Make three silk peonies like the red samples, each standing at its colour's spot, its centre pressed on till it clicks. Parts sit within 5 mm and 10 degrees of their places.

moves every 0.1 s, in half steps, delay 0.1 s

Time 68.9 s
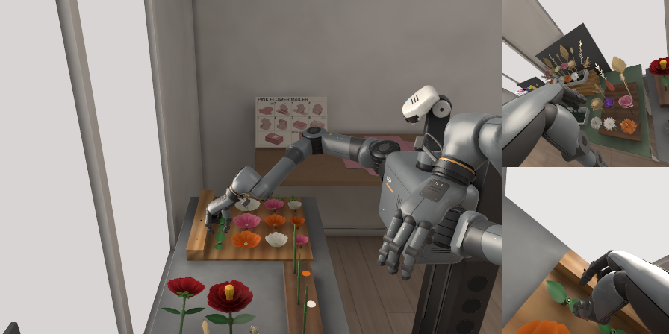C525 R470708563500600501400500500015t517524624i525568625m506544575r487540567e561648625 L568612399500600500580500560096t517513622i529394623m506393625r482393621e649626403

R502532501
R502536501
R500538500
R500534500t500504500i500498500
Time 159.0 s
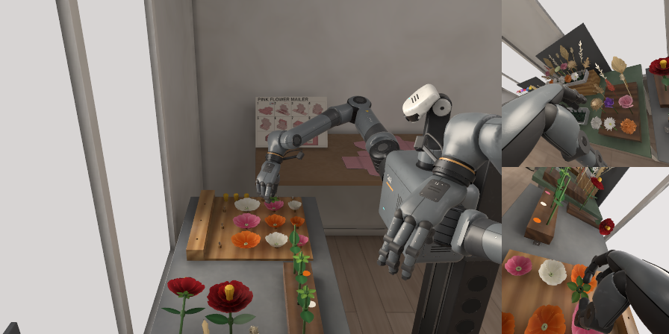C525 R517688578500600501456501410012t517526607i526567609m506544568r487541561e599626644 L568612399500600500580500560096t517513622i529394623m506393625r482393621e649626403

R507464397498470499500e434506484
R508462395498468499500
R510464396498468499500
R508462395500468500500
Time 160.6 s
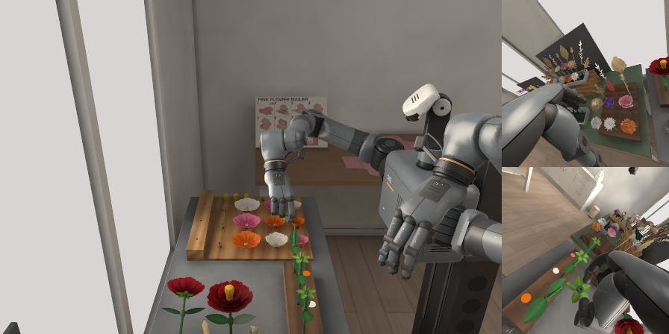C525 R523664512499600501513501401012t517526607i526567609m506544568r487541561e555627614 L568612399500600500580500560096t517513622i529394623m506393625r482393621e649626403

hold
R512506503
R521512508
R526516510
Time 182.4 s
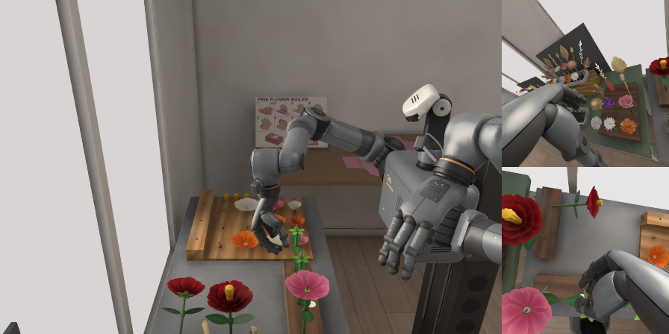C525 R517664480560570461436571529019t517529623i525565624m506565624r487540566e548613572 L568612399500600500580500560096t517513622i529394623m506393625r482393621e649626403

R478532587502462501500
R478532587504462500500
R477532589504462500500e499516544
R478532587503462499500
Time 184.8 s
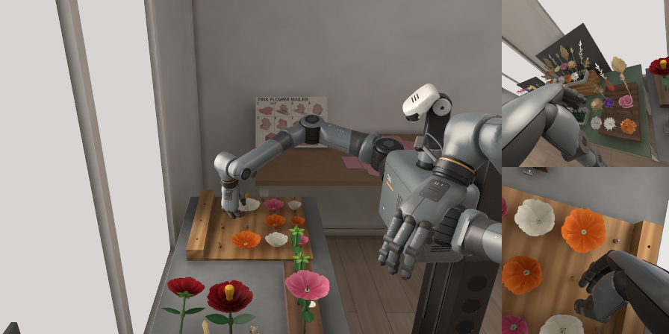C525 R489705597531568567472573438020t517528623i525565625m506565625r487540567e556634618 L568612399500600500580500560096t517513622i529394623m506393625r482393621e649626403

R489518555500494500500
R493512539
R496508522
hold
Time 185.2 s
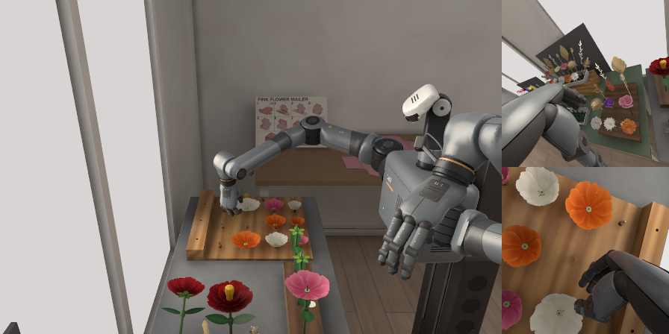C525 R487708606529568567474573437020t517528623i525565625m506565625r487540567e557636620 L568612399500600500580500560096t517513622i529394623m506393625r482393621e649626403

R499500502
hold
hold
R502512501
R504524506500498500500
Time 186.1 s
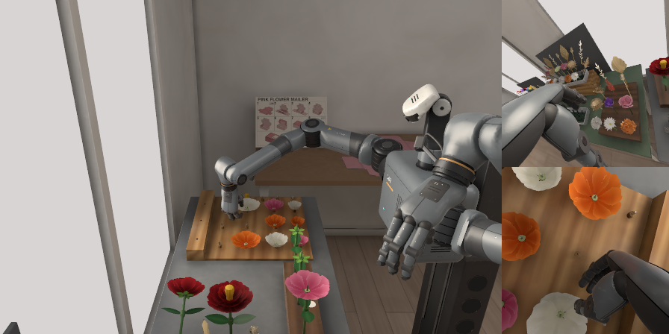C525 R488715609528568568474573437020t517528623i525565625m506565625r487540567e558639621 L568612399500600500580500560096t517513622i529394623m506393625r482393621e649626403

R509516522t500504501i499494500m500494500
R507510517i499494499
Rt500506500i499493500m500494500
Rt500506500i499494500m500494500
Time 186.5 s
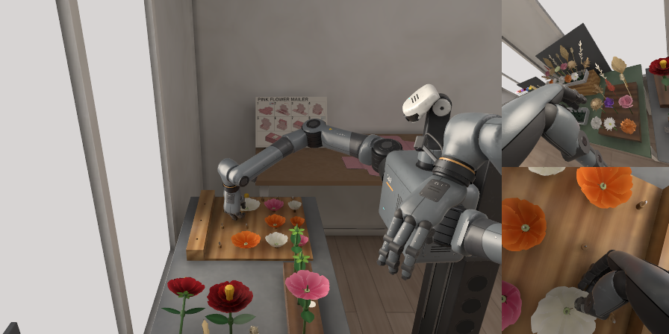C525 R490718613528568568474573437012t517532624i525560625m506560625r487540567e560640623 L568612399500600500580500560096t517513622i529394623m506393625r482393621e649626403

Rt500506499m500494499
Rt500506499i499494499m500494499
Rt500506500
Rt500501500i500499500m500499500
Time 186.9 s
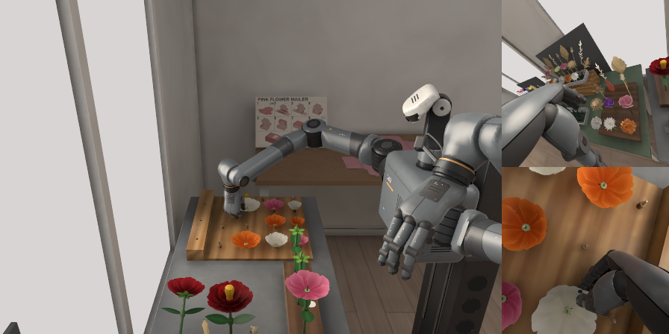C525 R490718613528568568474573437000t517538624i524553625m506553625r487540567e560640623 L568612399500600500580500560096t517513622i529394623m506393625r482393621e649626403

Rt501504498i500498499m500499499r500500499
Rt501505498r500500497
Rt501507498i500495499m500496499
Rm500496499r500500497
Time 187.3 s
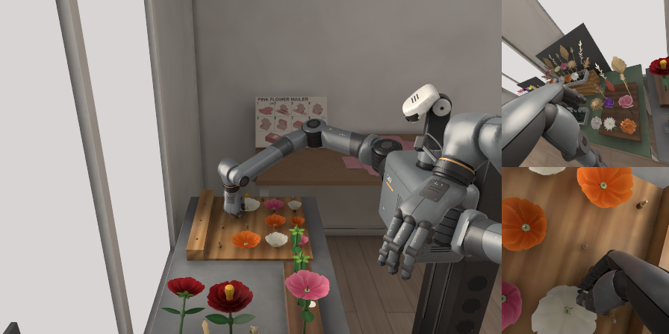C525 R490718613528568568474573437000t517538623i524553625m506553624r487540565e560640623 L568612399500600500580500560096t517513622i529394623m506393625r482393621e649626403

R500498500r500500497
R500490500r500500497
R500480500
R500470500r500501498
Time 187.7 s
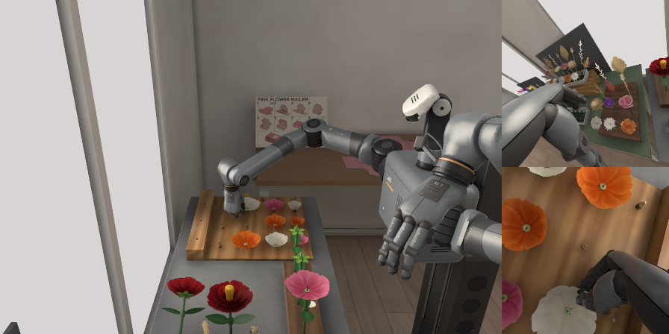C525 R490716613528568568474573437000t517538624i524553625m506552625r487540561e560639624 L568612399500600500580500560096t517513622i529394623m506393625r482393621e649626403

R500466500
R500472500
R500484500
R500492500
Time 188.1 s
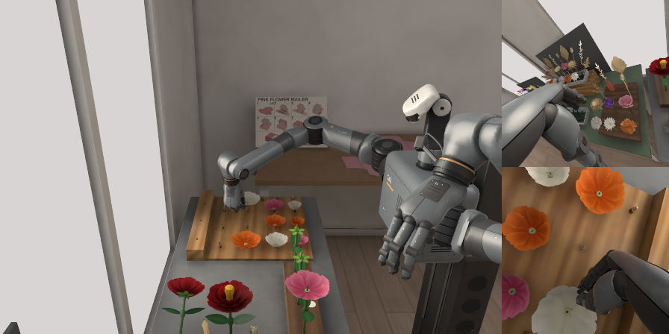C525 R490711613528568568474573437000t517538624i524552625m506552625r487541560e561637624 L568612399500600500580500560096t517513622i529394623m506393625r482393621e649626403

hold
hold
hold
R504494491
R509486476500502500500
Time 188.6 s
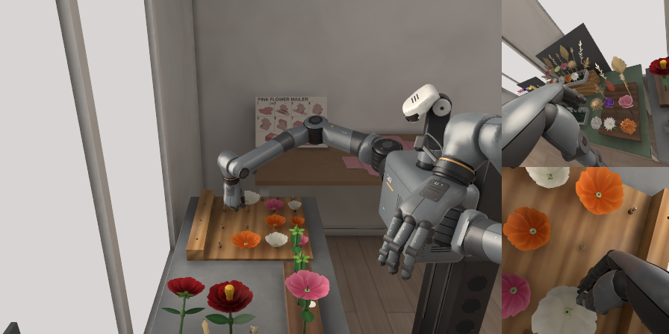C525 R491710612528568568474573437000t517538624i524553625m506552625r487541560e561637624 L568612399500600500580500560096t517513622i529394623m506393625r482393621e649626403

R515472454500508500500e498478495
R520460436500514500500
R523452425500524500500
R525452421498532499500
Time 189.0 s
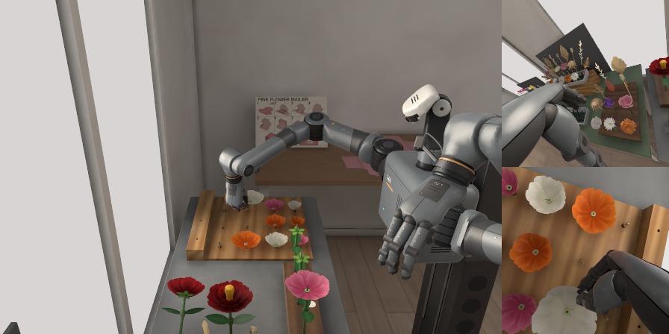C525 R494704602533568565469573439000t517538624i524553625m506552625r487541560e561633624 L568612399500600500580500560096t517513622i529394623m506393625r482393621e649626403

R524452423496536498500
R522454426496536498500
R524454427498536499500
R524454427498538499500e494476486
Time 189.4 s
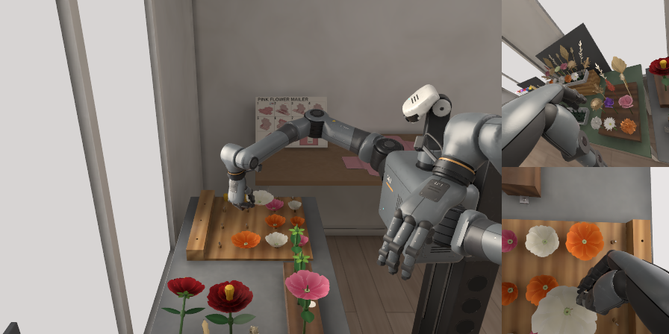C525 R500693585549569553455573448000t517538624i524553625m506552625r487541560e560630621 L568612399500600500580500560096t517513622i529394623m506393625r482393621e649626403

R524454427498538499500e494472484
R523454429498536499500
R523454429498536499500
R524454427497538501500
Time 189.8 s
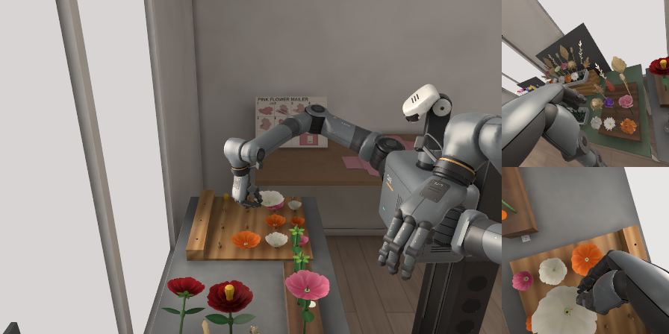C525 R506682567563569535441572464000t517538624i524552625m506552625r487541560e558624617 L568612399500600500580500560096t517513622i529394623m506393625r482393621e649626403

R526454428496538498500
R525454430496538498500
R523454429498538499500
R524454427498536499500e498472481
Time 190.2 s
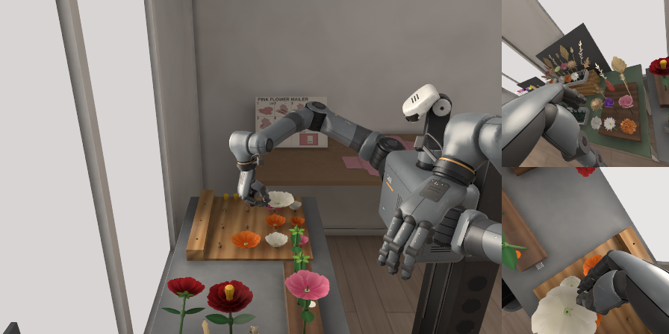C525 R511674553570570517434572478000t517538624i524552625m506552625r487541560e558621615 L568612399500600500580500560096t517513622i529394623m506393625r482393621e649626403

R526458428498536499500
R526460428497536501500
R529466425497538501500
R527470424498538499500
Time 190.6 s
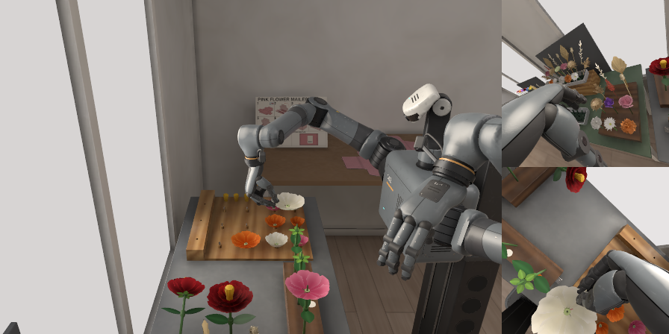C525 R517665536571570498430571496000t517538624i524552625m506552625r487541560e557615611 L568612399500600500580500560096t517513622i529394623m506393625r482393621e649626403

R528476423496538498500e497476474
R530482419496536498500
R530488419498530499500
R528492423498524499500
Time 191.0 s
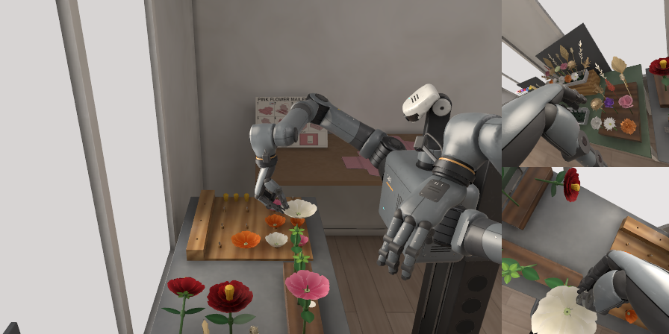C525 R524660516568570476432572515000t517538624i524553625m506552625r487541560e556610603 L568612399500600500580500560096t517513622i529394623m506393625r482393621e649626403

R522496435500516500500
R518498449499508502500
R513498464
R508498479
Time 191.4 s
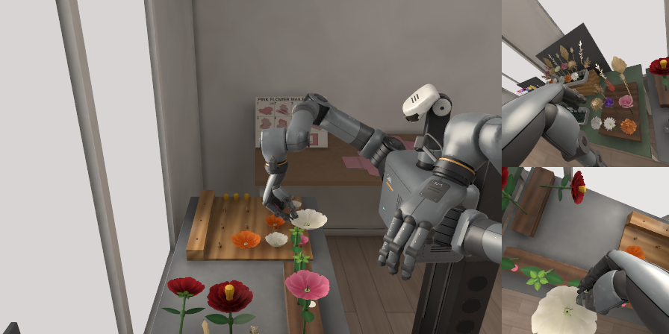C525 R528659504565570470433571520000t517538624i524553625m506552625r487541560e554608597 L568612399500600500580500560096t517513622i529394623m506393625r482393621e649626403

hold
hold
hold
R500500500
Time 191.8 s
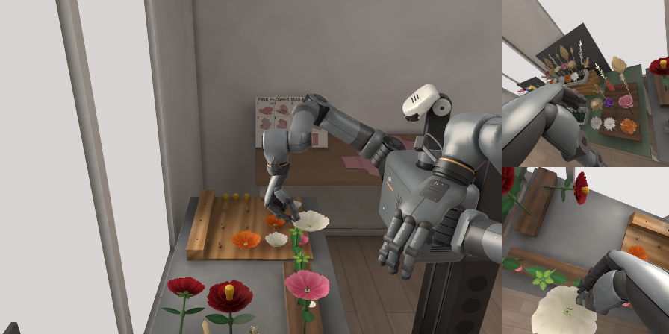C525 R529659503565570470433571520000t517538624i524552625m506552625r487541560e553608596 L568612399500600500580500560096t517513622i529394623m506393625r482393621e649626403

R499500497
R496502489
R490506480e493498477
R483510465e490500462
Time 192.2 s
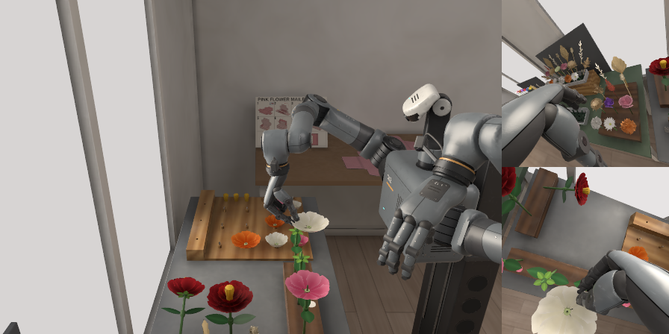C525 R528660502565570470433571520000t517538624i524552625m506552625r487541560e553608595 L568612399500600500580500560096t517513622i529394623m506393625r482393621e649626403

R478510454
R476512448
R476512448
R481512457
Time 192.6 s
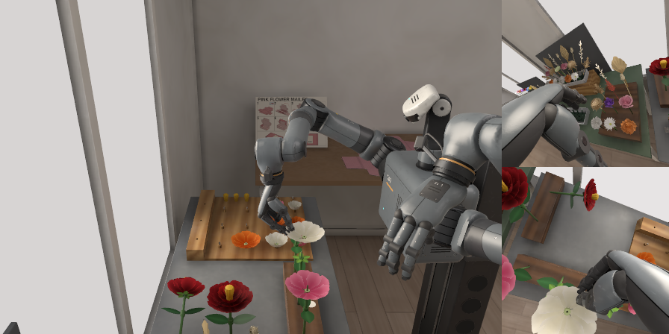C525 R523662492565570471433571520000t517538624i524553625m506552625r487541560e550610585 L568612399500600500580500560096t517513622i529394623m506393625r482393621e649626403

R485510466
R492508480
R500508491
R504508497
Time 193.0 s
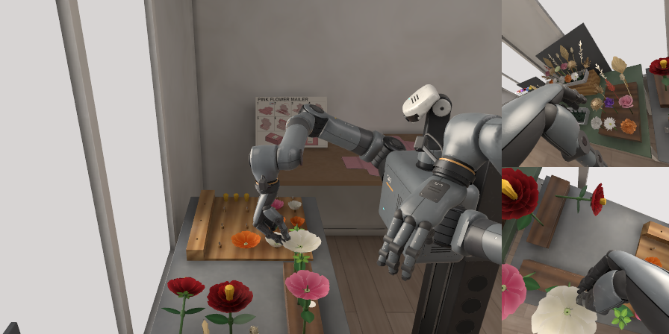C525 R521664485565570471433571520000t517538624i524553625m506552625r487541560e548612577 L568612399500600500580500560096t517513622i529394623m506393625r482393621e649626403

R504508500
R504508502
hold
R502504501
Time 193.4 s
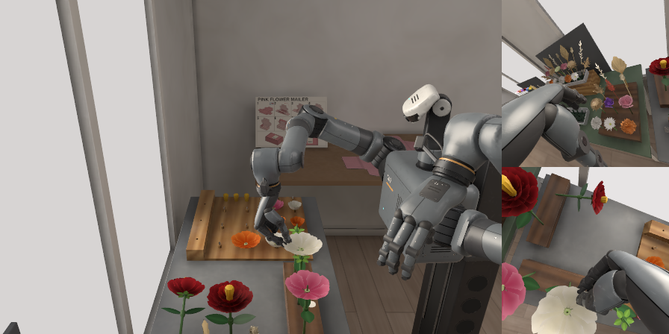C525 R521666485565570470433571520000t517538624i524553625m506552625r487541560e548612577 L568612399500600500580500560096t517513622i529394623m506393625r482393621e649626403

R502504501
R504506502
R504506502
R502506501
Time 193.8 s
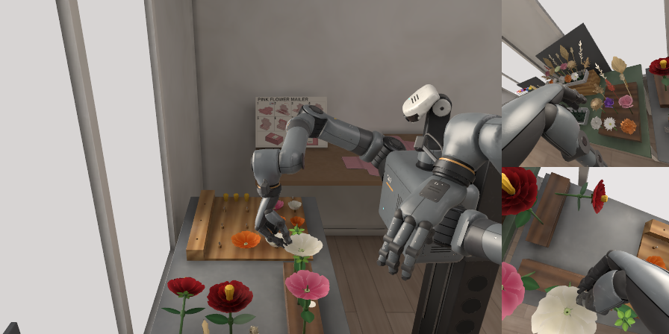C525 R522667486565570470433571520000t517538624i524553625m506552625r487541560e548613578 L568612399500600500580500560096t517513622i529394623m506393625r482393621e649626403

R500506500
R501506498
R501506498
R500504500
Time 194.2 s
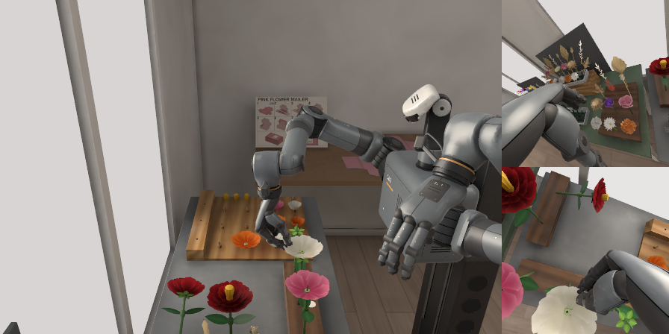C525 R522668485565570470433571520000t517538624i524552625m506552625r487541560e548613578 L568612399500600500580500560096t517513622i529394623m506393625r482393621e649626403

hold
hold
R500506500
R501512498
R501514498
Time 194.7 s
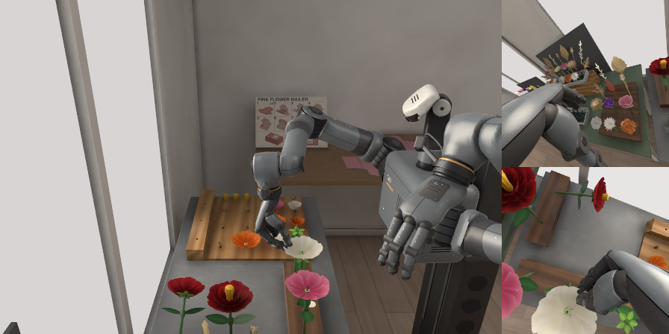C525 R522669485565570470433571520000t517538624i524553625m506552625r487541560e547614578 L568612399500600500580500560096t517513622i529394623m506393625r482393621e649626403

R500512500t500505499i500497499m500498499
Rt500502500i500499500m500499500
Rt500499500i500501500m500501500
Rt500499500i500501500
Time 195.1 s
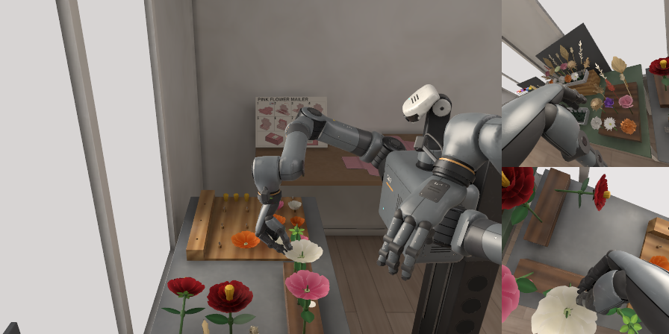C525 R522671485565570470433571520000t516537624i524553626m506552625r487541560e547615578 L568612399500600500580500560096t517513622i529394623m506393625r482393621e649626403

Rt500498499i500504500m500502499
Rt500498500i500503500m500503500
Rt500494500i501507500m500507500r500500501
Rt500490500i501511499m500512500r500499504
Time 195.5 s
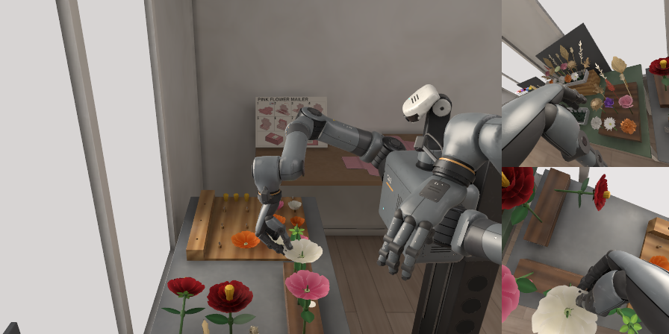C525 R522671485565570470433571520003t516536624i524556625m506554624r487541560e547615578 L568612399500600500580500560096t517513622i529394623m506393625r482393621e649626403

Ri501511500m500511500r500499505
Ri501507500r500499505
Rt500498500i500503500
hold
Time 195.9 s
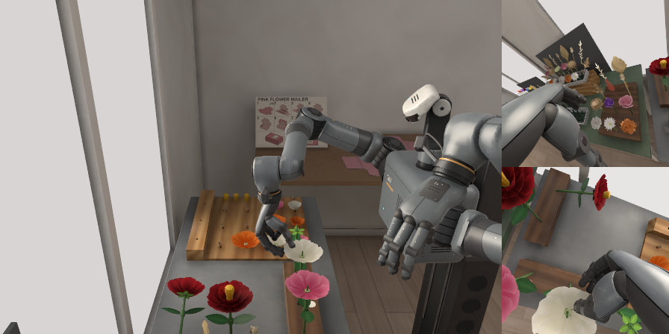C525 R522671485565570470433571520024t516526624i525567625m506567625r487540565e547615578 L568612399500600500580500560096t517513622i529394623m506393625r482393621e649626403

Rr500500501
hold
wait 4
R491494505e502492496
R483486507
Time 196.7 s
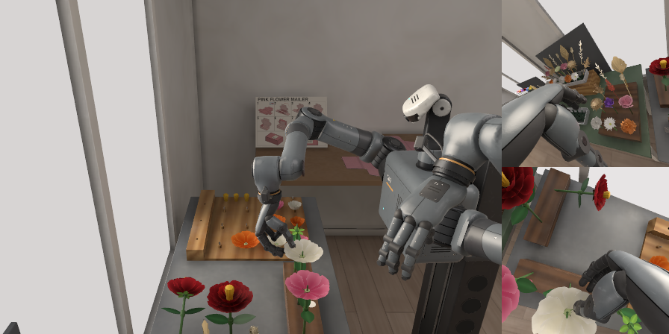C525 R521671486565570470433571520025t516526624i525567625m506567625r487540567e547614578 L568612399500600500580500560096t517513622i529394623m506393625r482393621e649626403

R477478511
R476472513
R478460518
R484456523t500502500i500499500m500499500
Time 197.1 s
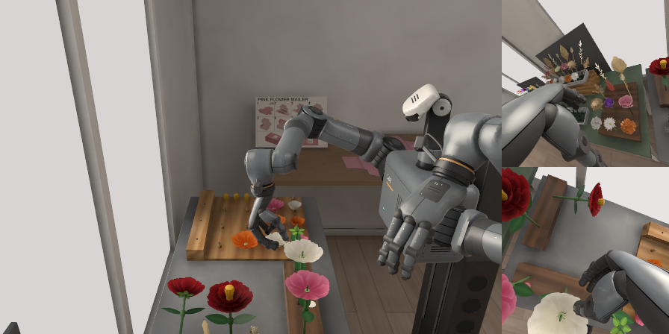C525 R516665488565570470433571520025t516526624i525567625m506567625r487540567e548613578 L568612399500600500580500560096t517513622i529394623m506393625r482393621e649626403

R484474537503500499500t501506499i500497499m500497499r500500499
R479500548t500502500i500498500m500498500r500500501
R470528563501502498500t500501500r500500501
R462544575501502498500e501516545
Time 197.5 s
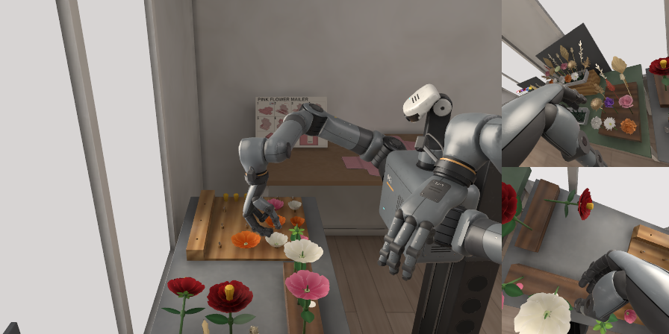C525 R513663496565570471433571521019t517529624i525565625m506565624r487540567e548612581 L568612399500600500580500560096t517513622i529394623m506393625r482393621e649626403

R458550582
R460550583503500499500r500500499
R460552583504502497500
R460550583
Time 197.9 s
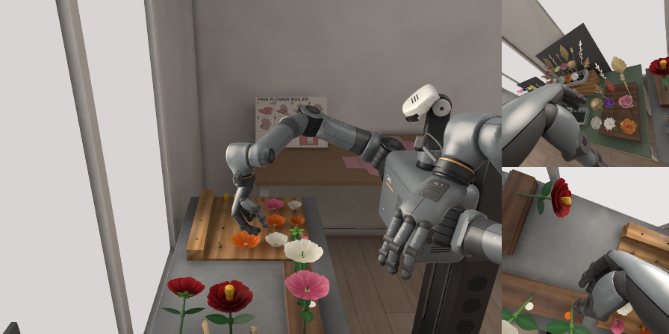C525 R504673514566569471434572522020t517529624i525565625m506565625r487540567e548617591 L568612399500600500580500560096t517513622i529394623m506393625r482393621e649626403

R457552584503500499500e502522532
R459552585503500499500e502520528
R460550583e500522522
R460550583503502499500
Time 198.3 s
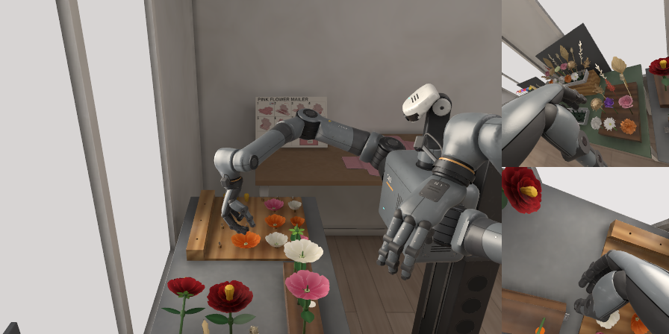C525 R495684532567569471435573524020t517529624i525565625m506565625r487540566e548622598 L568612399500600500580500560096t517513622i529394623m506393625r482393621e649626403

R459550580
R460552583503502499500
R460552583
R461550581503500499500
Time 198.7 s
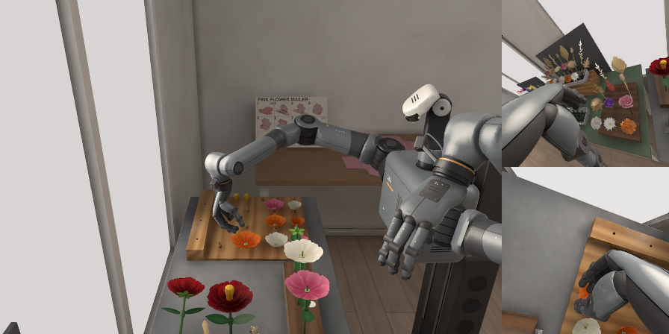C525 R486695549567568472437573526020t517529624i525565625m506565625r487540566e548629602 L568612399500600500580500560096t517513622i529394623m506393625r482393621e649626403

R463544573
R467540564
R475532552502502501500
R481526540e493516488
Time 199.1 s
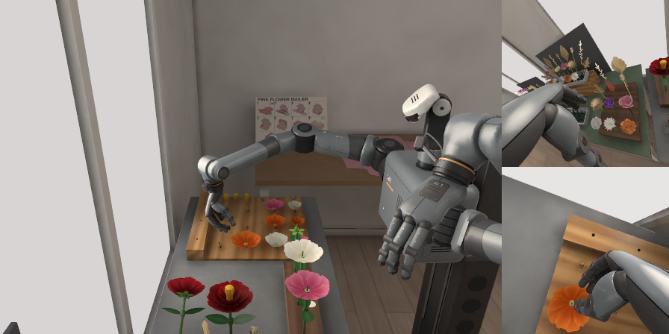C525 R478705566568568472437573526020t517529624i525565625m506565625r487540566e547638601 L568612399500600500580500560096t517513622i529394623m506393625r482393621e649626403

R487516527e494506488
R492510516
R497504507
hold
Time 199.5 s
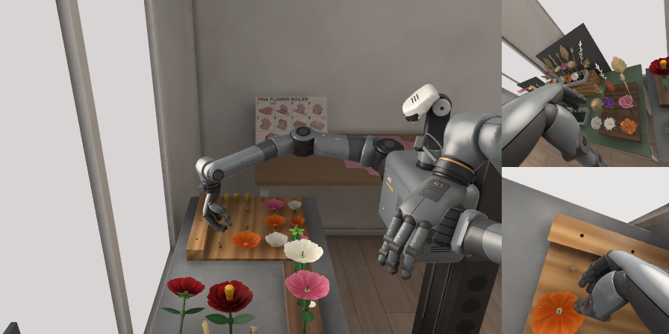C525 R476708570567568472437573527020t517529624i525565625m506565625r487540566e546639599 L568612399500600500580500560096t517513622i529394623m506393625r482393621e649626403

hold
R503510499
R508522497
R513534495
R517536493
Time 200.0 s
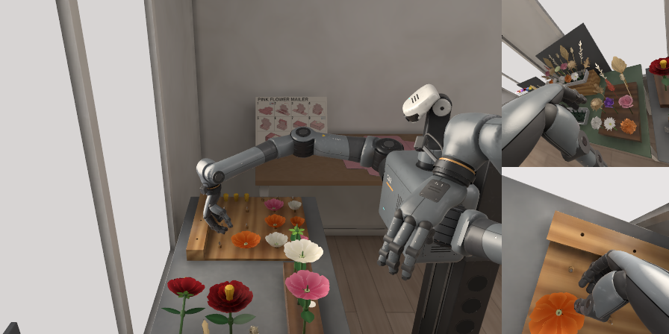C525 R477710569567569472437573527020t517529624i525565625m506565625r487540566e546640600 L568612399500600500580500560096t517513622i529394623m506393625r482393621e649626403

R523532489
R528524489t500503500i500496500m500497500
R522514491t500506500i499494500m500495500
R514508494m500494500
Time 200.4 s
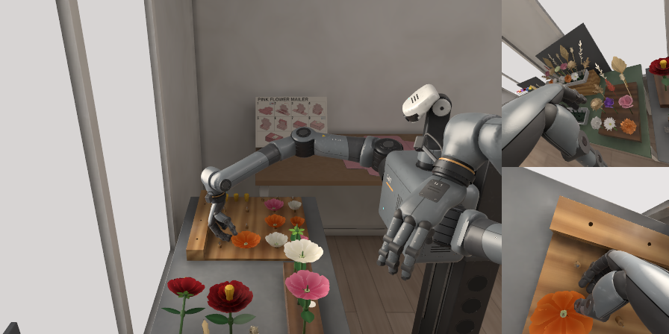C525 R482717567567569472437573527017t517530624i525564625m506564625r487540566e548641605 L568612399500600500580500560096t517513622i529394623m506393625r482393621e649626403

R508504497t500505500i499494500m500494500
Rt500505500i499494500m500494500
Rt500505500i499494500m500494500
Rt500505500i499494500m500494500
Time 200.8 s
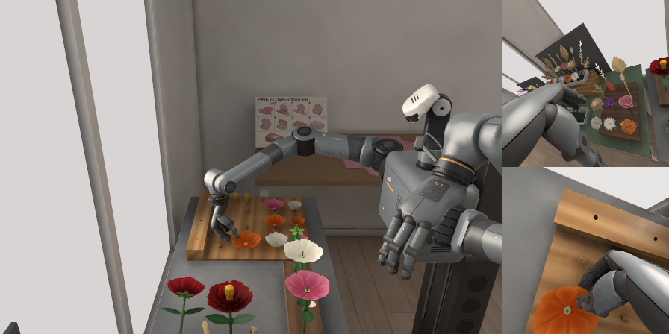C525 R483718567567569472437573527003t517536624i524556625m506556625r487540566e548641606 L568612399500600500580500560096t517513622i529394623m506393625r482393621e649626403

R500500500i500497499m500498499
Rt501505498i500497498m500498498r500500499
Rt501506497i500497498r500500497
Rt501507498i500496499m500496499
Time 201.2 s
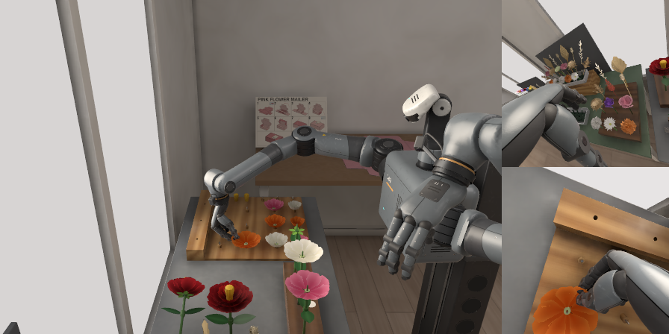C525 R483718567567569472437573527000t517538624i524553625m506554625r487540566e548641606 L568612399500600500580500560096t517513622i529394623m506393625r482393621e649626403

Rr500500497
Ri500495499r500500497
R500498500
R500490500
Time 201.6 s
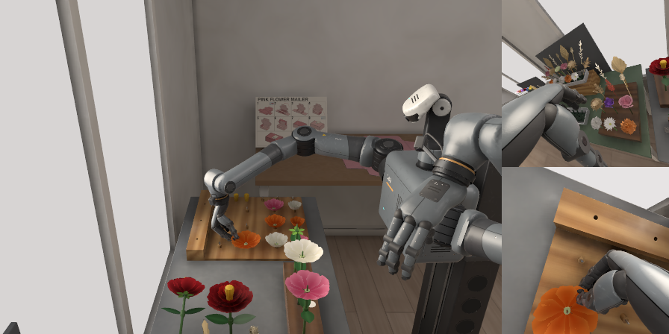C525 R483718567567569472437573527000t517539624i524553625m506553625r487540563e548641606 L568612399500600500580500560096t517513622i529394623m506393625r482393621e649626403

R500480500r500501498
R500470500
R500466500
R500472500
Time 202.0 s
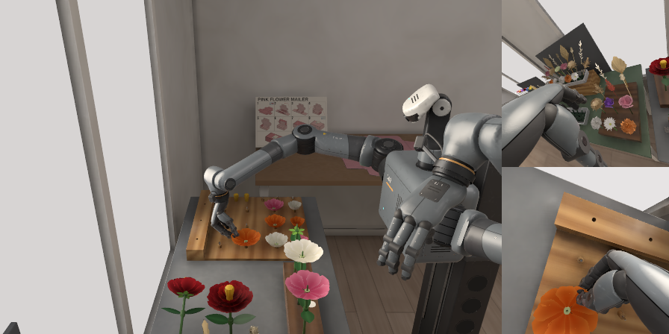C525 R483715567567569472437573527000t517539624i524553625m506553625r487541560e549639606 L568612399500600500580500560096t517513622i529394623m506393625r482393621e649626403

R500482500
hold
hold
hold
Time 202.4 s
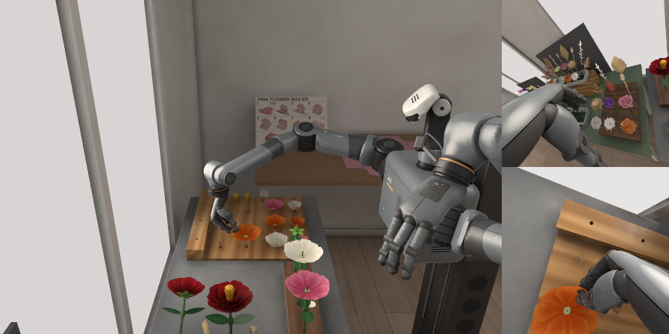C525 R483710567567569472437573527000t517539624i524553625m506553625r487541560e549638607 L568612399500600500580500560096t517513622i529394623m506393625r482393621e649626403

R505488498e500484500
R512474493e505476507
R527454482
R543442472498498499500
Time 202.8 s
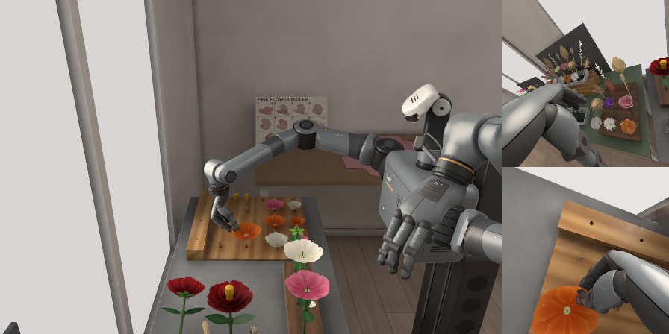C525 R485707566567569472437573527000t517539624i524553625m506553625r487541560e551633609 L568612399500600500580500560096t517513622i529394623m506393625r482393621e649626403

R555430464
R561424461496498498500
R565422458
R565424458496498498500
